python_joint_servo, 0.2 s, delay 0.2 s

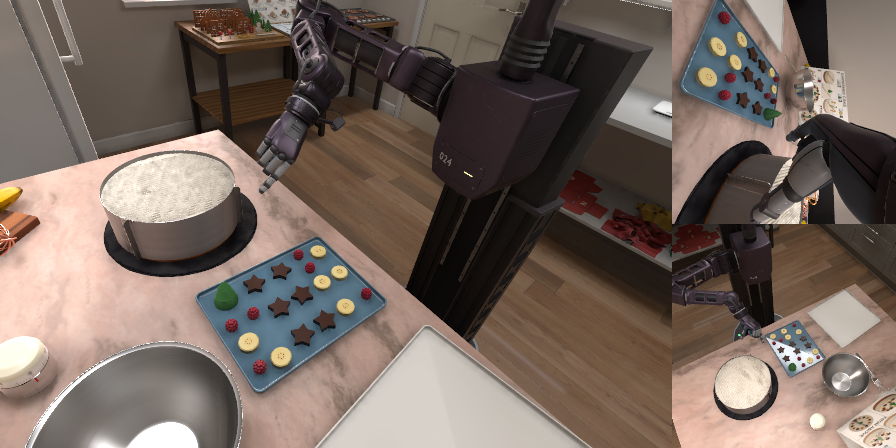R joints 116 61 -113 135 55 -55 18, 471 -156 142, 48 -31 -82, 54 84 -1, 59, tips 13 -10 103, 13 87 104, 5 37 62, -8 34 55, -18 32 50. Torso joints 613. Base. Camera 705 366 527, -47 -59 -66, -83 54 11
arm.servo_j([2.026, 1.071, -1.966, 2.348, 0.952, -0.967, 0.321])
arm.gripper.move(0.059)
arm.move_thumb(0.013, -0.010, 0.103)
arm.move_index(0.013, 0.087, 0.104)
arm.move_middle(0.005, 0.037, 0.062)
arm.move_ring(-0.008, 0.034, 0.055)
arm.move_little(-0.018, 0.032, 0.050)
torso.move(0.613)
base.move(0.000, 0.000, 0.000)

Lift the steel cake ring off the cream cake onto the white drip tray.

arm.servo_j([1.998, 1.079, -1.974, 2.322, 0.944, -0.930, 0.308])
arm.gripper.move(0.041)
arm.move_thumb(0.013, 0.002, 0.104)
arm.move_index(0.013, 0.074, 0.106)
arm.move_middle(0.006, 0.037, 0.062)
